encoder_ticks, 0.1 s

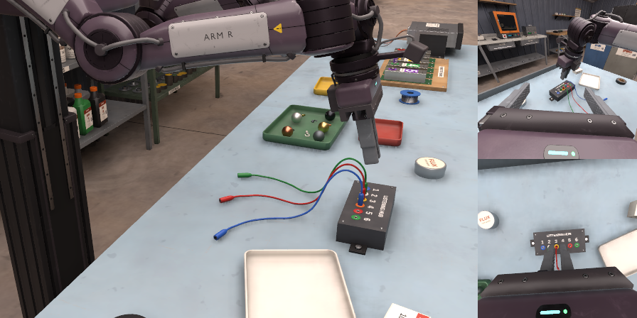R joints 47 -8 -20 56 -66 -84 -101, 631 3 116, 27 3 -96, 13 -99 1, 11. L joints -26 26 16 133 -44 -11 -146, 466 168 233, 78 -57 -26, -61 -79 -7, 110. Torso joints 847. Camera 801 -743 446, -43 80 -42, 88 47 0
2587,1962,1820,2683,1297,1097,903,11,1758,2343,2231,3564,1550,1920,382,110,847

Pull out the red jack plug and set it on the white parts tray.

2618,1970,1772,2604,1361,1161,871,11,1756,2343,2232,3565,1550,1921,381,110,847
